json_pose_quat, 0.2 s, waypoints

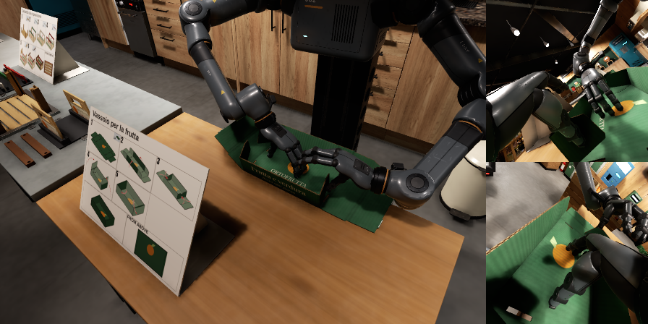R 442 31 17, 1 2 -100, 8 100 2, 96, tips 17 -13 122, 29 105 124, 6 106 125, -18 106 121. L 512 161 92, 13 -77 -62, -9 62 -78, 96, tips 16 13 122, 29 -101 125, 6 -106 124, -18 -107 121. Base. Camera 1073 359 642, -59 -47 -66, -57 82 -7
{"right": {"position": [0.442, 0.031, 0.017], "rotation": [0.004, 0.040, 0.999, 0.010], "gripper": 0.096, "thumb": [0.017, -0.013, 0.122], "index": [0.029, 0.105, 0.124], "middle": [0.006, 0.106, 0.125], "ring": [-0.018, 0.106, 0.121]}, "left": {"position": [0.512, 0.161, 0.092], "rotation": [0.037, -0.068, 0.898, -0.433], "gripper": 0.096, "thumb": [0.016, 0.013, 0.122], "index": [0.029, -0.101, 0.125], "middle": [0.006, -0.106, 0.124], "ring": [-0.018, -0.107, 0.121]}, "base": [0.000, 0.000, 0.000]}

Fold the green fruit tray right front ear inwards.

{"right": {"position": [0.442, 0.030, 0.007], "rotation": [-0.004, 0.038, 0.999, -0.012], "middle": [0.006, 0.114, 0.125]}, "left": {"position": [0.519, 0.133, 0.088], "rotation": [0.027, -0.052, 0.898, -0.437], "thumb": [0.017, 0.012, 0.122], "index": [0.029, -0.105, 0.123]}}
